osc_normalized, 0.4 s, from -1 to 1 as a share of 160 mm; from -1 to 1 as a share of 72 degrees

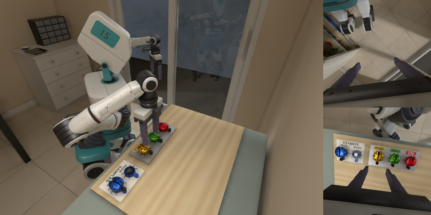R 133 -451 141, 0 0 -100, 83 56 0, 67. L 440 200 89, 0 0 -100, 0 100 0, 128. Base. Camera -49 -956 672, 34 74 -58, 91 -42 -1

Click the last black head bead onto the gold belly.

[0.001, 0.000, 0.082, -0.001, -0.001, 0.001, -0.86, 0.000, 0.000, 0.000, 0.000, 0.000, 0.000, -1.00, 0.000, 0.000, 0.000]
